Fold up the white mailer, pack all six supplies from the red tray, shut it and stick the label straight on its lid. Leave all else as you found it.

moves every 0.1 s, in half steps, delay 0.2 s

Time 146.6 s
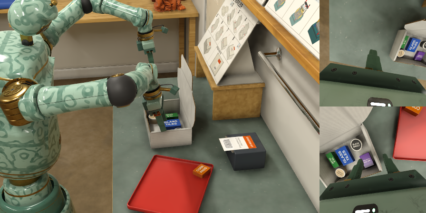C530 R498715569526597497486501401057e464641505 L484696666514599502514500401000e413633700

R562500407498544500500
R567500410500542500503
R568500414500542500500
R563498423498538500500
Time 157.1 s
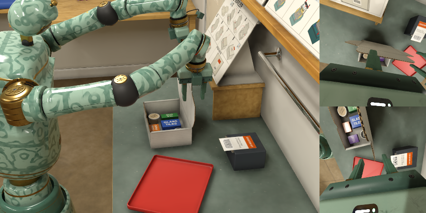C530 R521683567498599514599500513052e466646518 L517666621516599503514501401000e444629647

hold
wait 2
R502500500
hold
hold
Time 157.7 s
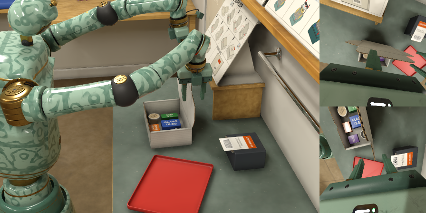C530 R521683567498599514599500513052e466646518 L517666621516599503514500401000e444629647

hold
L496508499
L489508498
L483508497
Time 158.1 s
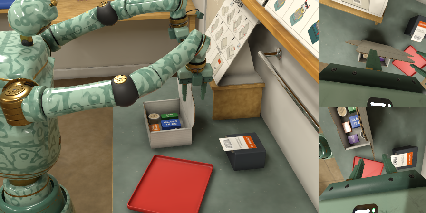C530 R521683567498599514599500513052e466646518 L517666621516599503514501401000e443629648

L477510496
L469514496
L464520494
L462528495
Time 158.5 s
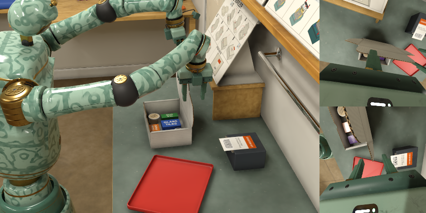C530 R521683567498599514599500513052e466646518 L512667620516599503514501401000e442627654

L460540495
L462554495
L467568496
L473570497
